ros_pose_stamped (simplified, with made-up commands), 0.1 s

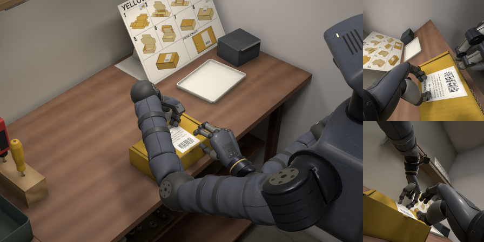R 493 -18 110, 88 -22 -42, 41 -10 91, 27, tips 15 26 124, 24 68 126, 6 68 126, -10 40 66, -21 39 60. L 617 -24 82, 0 -2 -100, -19 98 -2, 34, tips 15 -22 124, 24 -71 125, 7 -71 125, -10 -40 66, -22 -39 60. Base. Camera -269 970 1227, 49 -58 -64, -76 -65 1
right_pose: {position: {x: 0.4929, y: -0.0181, z: 0.1099}, orientation: {x: 0.664, y: 0.519, z: 0.332, w: 0.424}}
right_gripper: {position: 0.0267}
right_thumb: {thumb_x: 0.0148, thumb_y: 0.0261, thumb_z: 0.1241}
right_index: {index_x: 0.0238, index_y: 0.0676, index_z: 0.1257}
right_middle: {middle_x: 0.0062, middle_y: 0.0679, middle_z: 0.1256}
right_ring: {ring_x: -0.0098, ring_y: 0.0404, ring_z: 0.0662}
right_little: {little_x: -0.0214, little_y: 0.0389, little_z: 0.0597}
left_pose: {position: {x: 0.6174, y: -0.0235, z: 0.0818}, orientation: {x: -0.094, y: 0.996, z: -0.009, w: 0.001}}
left_gripper: {position: 0.0341}
left_thumb: {thumb_x: 0.0147, thumb_y: -0.0221, thumb_z: 0.1241}
left_index: {index_x: 0.0236, index_y: -0.0714, index_z: 0.1254}
left_middle: {middle_x: 0.0067, middle_y: -0.0710, middle_z: 0.1249}
left_ring: {ring_x: -0.0099, ring_y: -0.0401, ring_z: 0.0658}
left_little: {little_x: -0.0216, little_y: -0.0394, little_z: 0.0599}
base: {forward: 0.0000, left: 0.0000, turn_left: 0.000}

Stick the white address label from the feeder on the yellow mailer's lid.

right_pose: {position: {x: 0.4898, y: -0.0173, z: 0.0892}, orientation: {x: 0.675, y: 0.542, z: 0.314, w: 0.391}}
right_gripper: {position: 0.0172}
right_thumb: {thumb_x: 0.0148, thumb_y: 0.0308, thumb_z: 0.1247}
right_index: {index_x: 0.0238, index_y: 0.0628, index_z: 0.1257}
right_middle: {middle_x: 0.0062, middle_y: 0.0625, middle_z: 0.1256}
right_ring: {ring_x: -0.0098, ring_y: 0.0401, ring_z: 0.0657}
right_little: {little_x: -0.0208, little_y: 0.0395, little_z: 0.0598}
left_pose: {position: {x: 0.6180, y: -0.0223, z: 0.0742}, orientation: {x: -0.094, y: 0.996, z: -0.011, w: -0.001}}
left_gripper: {position: 0.0342}
left_thumb: {thumb_x: 0.0142, thumb_y: -0.0213, thumb_z: 0.1251}
left_index: {index_x: 0.0236, index_y: -0.0715, index_z: 0.1255}
left_middle: {middle_x: 0.0068, middle_y: -0.0708, middle_z: 0.1250}
left_ring: {ring_x: -0.0099, ring_y: -0.0401, ring_z: 0.0656}
left_little: {little_x: -0.0214, little_y: -0.0394, little_z: 0.0600}
